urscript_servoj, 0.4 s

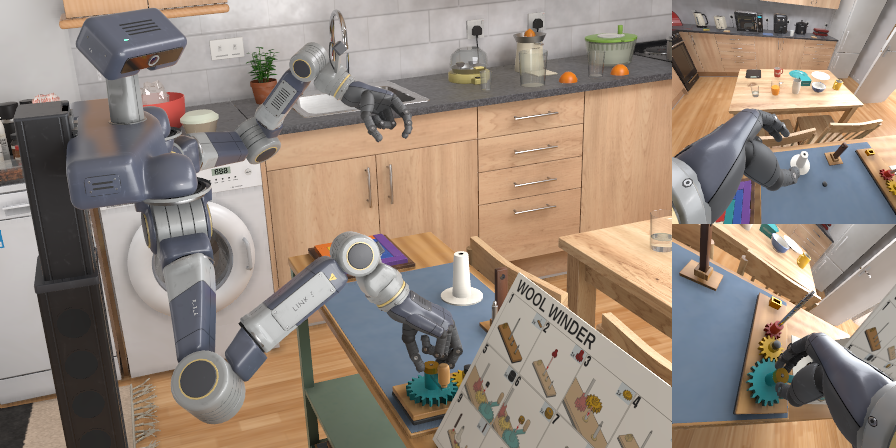R joints 86 54 -66 109 43 -85 24, 469 -429 88, 0 0 -100, 93 -36 0, 17, tips 9 31 124, 24 61 125, 6 65 126, -10 40 60, -21 40 54. L joints 29 89 -47 90 66 -84 74, 590 38 358, 9 -65 -76, -99 -14 0, 50, tips 15 -15 124, 24 -79 125, 6 -80 125, -10 -40 66, -22 -39 59. Torso joints 544. Base. Camera 25 -1522 782, 25 90 -35, 95 -29 -7
servoj([1.4961, 0.9503, -1.1596, 1.8962, 0.7446, -1.4837, 0.4253]) # right
rq_move(209) # right
set_thumb([0.009, 0.031, 0.124]) # right
set_index([0.024, 0.061, 0.125]) # right
set_middle([0.006, 0.065, 0.126]) # right
set_ring([-0.010, 0.040, 0.060]) # right
set_little([-0.021, 0.040, 0.054]) # right
servoj([0.5016, 1.5564, -0.8118, 1.5713, 1.1575, -1.4582, 1.2948]) # left
rq_move(123) # left
set_thumb([0.015, -0.015, 0.124]) # left
set_index([0.024, -0.079, 0.125]) # left
set_middle([0.006, -0.080, 0.125]) # left
set_ring([-0.010, -0.040, 0.066]) # left
set_little([-0.022, -0.039, 0.059]) # left
set_torso([0.544])
set_base([0.000, 0.000, 0.0000])

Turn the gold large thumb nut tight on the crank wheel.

servoj([1.4744, 0.9508, -1.1592, 1.9069, 0.6910, -1.5176, 0.5114]) # right
rq_move(250) # right
set_thumb([0.021, 0.048, 0.119]) # right
set_index([0.022, 0.054, 0.122]) # right
set_middle([0.006, 0.055, 0.122]) # right
set_ring([-0.010, 0.041, 0.058]) # right
set_little([-0.021, 0.042, 0.052]) # right
servoj([0.5024, 1.5564, -0.8116, 1.5736, 1.1573, -1.4588, 1.2961]) # left
set_little([-0.021, -0.039, 0.059]) # left
set_base([0.000, 0.000, 0.0002])
